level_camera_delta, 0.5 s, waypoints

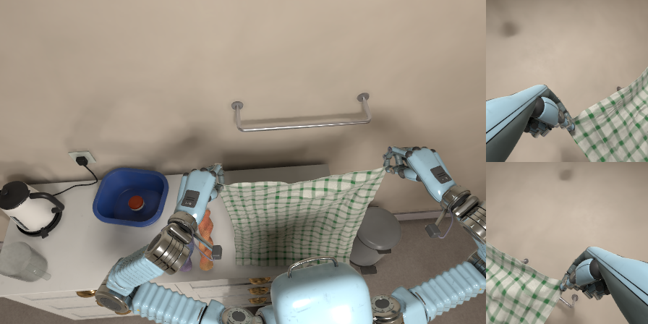R 356 788 459, -31 89 33, -30 -42 86, 0, tips 19 83 125, 19 94 128, 6 69 79, -10 65 58, -22 62 51. L -76 805 423, 27 89 37, -17 42 -89, 0, tips 17 -79 126, 18 -94 128, 7 -71 80, -9 -65 57, -22 -62 51. Camera 2232, -2 86 52, 100 2 0

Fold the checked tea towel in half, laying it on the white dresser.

R500489489499500501501t499518491i503477490m501499496r500500500l501500500 L501491489499501500500t501481492i504521491m501501496r500500500l500500500
